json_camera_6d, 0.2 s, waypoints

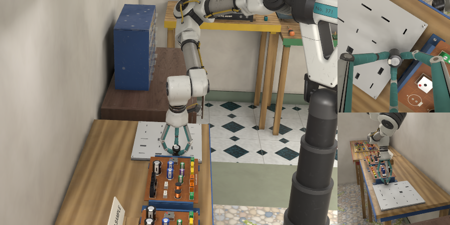R 27 135 1944, -1 74 67, -5 67 -74, 22, tips 0 -15 196, 14 14 199, -15 9 199. Base. Camera 1033, 2 -89 -45
{"arm": {"position": [0.027, 0.135, 1.944], "rotation": [0.999, 0.041, -0.028, -0.048, 0.670, -0.741], "gripper": 0.022, "thumb": [0.000, -0.015, 0.196], "index": [0.014, 0.014, 0.199], "middle": [-0.015, 0.009, 0.199]}, "base": [0.000, 0.000, 0.000]}

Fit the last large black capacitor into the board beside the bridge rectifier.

{"arm": {"position": [0.028, 0.126, 1.948], "rotation": [0.998, 0.047, -0.035, -0.055, 0.545, -0.837], "gripper": 0.053, "thumb": [0.000, 0.020, 0.181], "index": [-0.033, -0.019, 0.168], "middle": [0.034, -0.019, 0.168]}, "base": [0.000, 0.000, 0.000]}
